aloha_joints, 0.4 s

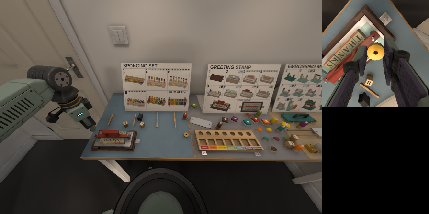R joints -109 109 79 114 68 91 -144, 512 315 130, 1 0 -100, 70 72 1, 23. Torso joints 608. Base. Head 0 46. Camera 237 0 539, 70 0 -72, 0 -100 0
[-1.898, 1.906, 1.375, 1.997, 1.191, 1.596, -2.510, 0.19, 0.608, 0.000, 0.000, 0.000, -0.001, 0.799]

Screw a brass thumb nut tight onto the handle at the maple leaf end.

[-1.916, 1.878, 1.417, 2.033, 1.225, 1.559, -2.556, 0.12, 0.609, 0.000, 0.000, 0.000, -0.001, 0.799]
